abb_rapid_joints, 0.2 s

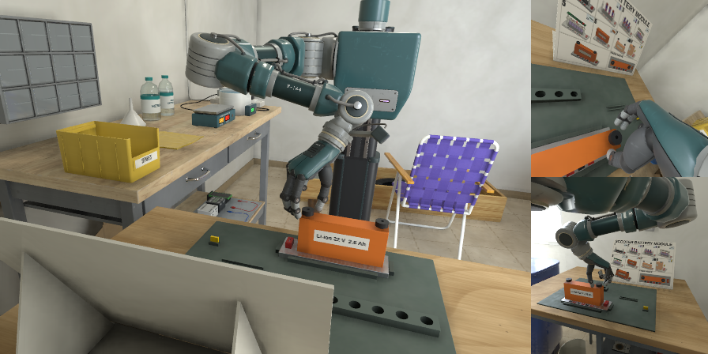R joints 90 30 -108 126 57 -105 142, 432 -74 935, 0 -1 -100, 71 -70 0, 42, tips 15 18 124, 23 75 126, 7 75 125, -10 41 65, -21 39 58. Torso joints 719. Base. Camera 1102 28 1250, -90 -26 -35, -29 96 4
MoveAbsJ [90.3,29.6,-108.2,125.8,56.9,-105.2,141.7], vmax, fine, tool0;
g_MoveTo 42.4;
Set_thumb [14.6,17.9,123.9];
Set_index [23.5,75.4,125.6];
Set_middle [6.7,75.1,125.2];
Set_ring [-9.8,41.0,64.7];
Set_little [-21.5,39.2,58.5];
Set_torso [719.2];
Set_base [0.0,0.0,0.0];

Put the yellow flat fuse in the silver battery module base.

MoveAbsJ [91.3,29.8,-107.4,126.3,58.2,-105.7,141.5], vmax, fine, tool0;
g_MoveTo 42.1;
Set_thumb [14.9,17.3,124.2];
Set_index [23.7,75.1,125.5];
Set_middle [6.5,75.9,125.2];
Set_ring [-9.8,40.0,65.2];
Set_little [-21.3,39.5,59.4];
Set_torso [723.1];
Set_base [0.1,0.0,0.0];
